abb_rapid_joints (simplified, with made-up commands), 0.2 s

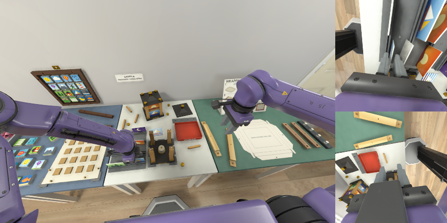R joints 154 76 44 130 72 116 -81, 370 -290 302, 0 0 -100, -100 -1 0, 34. L joints 126 22 29 125 -69 -42 -2, 373 149 66, 0 0 -100, 100 -4 0, 17. Torso joints 786. Base. Camera 129 -9 701, 67 -8 -74, -11 -99 0
T_ROB_R: MoveAbsJ [153.6,75.7,44.1,129.7,71.8,116.1,-80.5], v10, fine, tool0;
T_ROB_R: g_MoveTo 33.9;
T_ROB_L: MoveAbsJ [126.1,21.8,28.7,125.2,-69.5,-42.0,-1.9], v10, fine, tool0;
T_ROB_L: g_MoveTo 17.0;
Set_torso [785.9];
Set_base [0.0,0.0,0.0];

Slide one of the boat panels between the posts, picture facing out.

T_ROB_L: MoveAbsJ [126.1,21.8,28.7,125.1,-69.4,-42.0,-2.0], v10, fine, tool0;
T_ROB_L: g_MoveTo 0.0;
